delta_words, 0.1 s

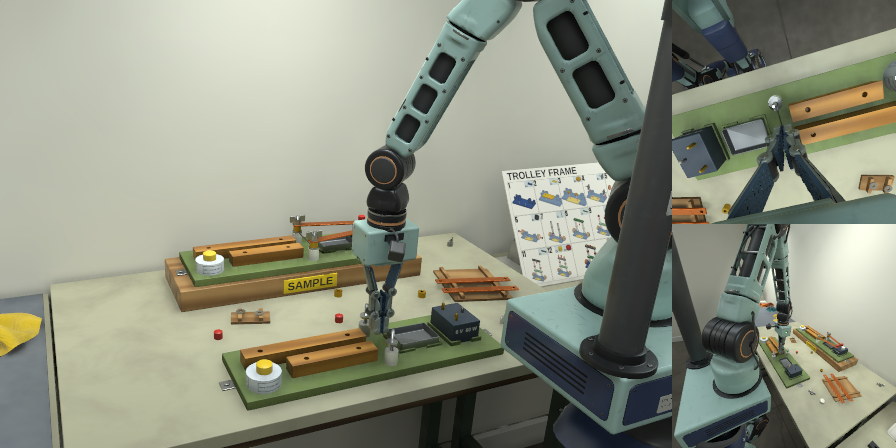R 99 558 1022, 0 100 0, -92 0 -40, 2. Base. Camera 627, 1 35 94, 100 -4 0

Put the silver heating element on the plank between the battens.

R down 2 close 2 B500500500
